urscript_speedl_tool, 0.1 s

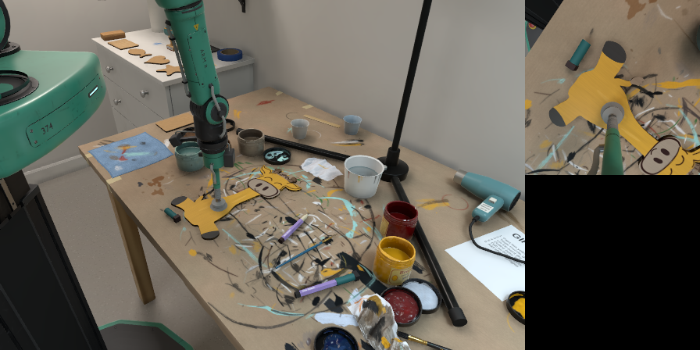R -114 614 751, 0 100 0, 10 0 99, 0. Camera 620, 0 57 82, 100 0 0

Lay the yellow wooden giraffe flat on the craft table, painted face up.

speedl(in_tool([-0.006, 0.006, 0.007, 0.00, 0.00, 0.00]), a=5)
rq_move(0)
